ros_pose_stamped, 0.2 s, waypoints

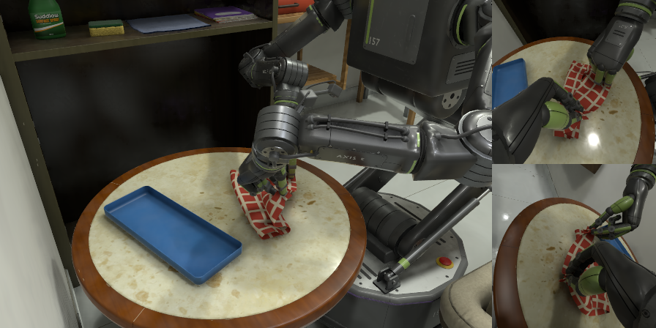R 378 20 609, 0 1 -100, 66 75 1, 0, tips 16 42 123, 24 55 125, 6 53 124, -10 43 56, -22 41 51. L 464 114 646, -48 2 -88, -30 93 18, 0, tips 14 -40 125, 24 -50 126, 6 -52 126, -10 -43 56, -22 -42 51. Base. Camera 831 655 1087, -41 -76 -51, -88 48 -1
right_pose: {position: {x: 0.3775, y: 0.0195, z: 0.6087}, orientation: {x: -0.351, y: -0.936, z: -0.006, w: 0.001}}
right_gripper: {position: 0.0000}
right_thumb: {thumb_x: 0.0161, thumb_y: 0.0421, thumb_z: 0.1227}
right_index: {index_x: 0.0239, index_y: 0.0550, index_z: 0.1248}
right_middle: {middle_x: 0.0055, middle_y: 0.0530, middle_z: 0.1236}
right_ring: {ring_x: -0.0099, ring_y: 0.0425, ring_z: 0.0559}
right_little: {little_x: -0.0221, little_y: 0.0415, little_z: 0.0510}
left_pose: {position: {x: 0.4642, y: 0.1137, z: 0.6455}, orientation: {x: 0.173, y: -0.953, z: -0.052, w: 0.242}}
left_gripper: {position: 0.0000}
left_thumb: {thumb_x: 0.0138, thumb_y: -0.0397, thumb_z: 0.1253}
left_index: {index_x: 0.0244, index_y: -0.0503, index_z: 0.1257}
left_middle: {middle_x: 0.0064, middle_y: -0.0524, middle_z: 0.1259}
left_ring: {ring_x: -0.0101, ring_y: -0.0426, ring_z: 0.0559}
left_little: {little_x: -0.0218, little_y: -0.0419, little_z: 0.0511}
base: {forward: 0.0000, left: 0.0000, turn_left: 0.000}

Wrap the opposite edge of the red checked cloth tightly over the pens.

right_pose: {position: {x: 0.3689, y: 0.0057, z: 0.6108}, orientation: {x: -0.283, y: -0.959, z: -0.004, w: 0.001}}
right_thumb: {thumb_x: 0.0169, thumb_y: 0.0499, thumb_z: 0.1194}
right_index: {index_x: 0.0226, index_y: 0.0494, index_z: 0.1226}
right_middle: {middle_x: 0.0060, middle_y: 0.0513, middle_z: 0.1230}
right_ring: {ring_x: -0.0101, ring_y: 0.0417, ring_z: 0.0566}
right_little: {little_x: -0.0216, little_y: 0.0411, little_z: 0.0517}
left_pose: {position: {x: 0.4440, y: 0.1134, z: 0.6486}, orientation: {x: 0.137, y: -0.970, z: -0.033, w: 0.200}}
left_thumb: {thumb_x: 0.0163, thumb_y: -0.0587, thumb_z: 0.1185}
left_index: {index_x: 0.0214, index_y: -0.0415, index_z: 0.1221}
left_middle: {middle_x: 0.0056, middle_y: -0.0435, middle_z: 0.1213}
left_ring: {ring_x: -0.0096, ring_y: -0.0414, ring_z: 0.0569}
left_little: {little_x: -0.0209, little_y: -0.0406, little_z: 0.0524}
base: {forward: 0.0003, left: -0.0005, turn_left: 0.000}
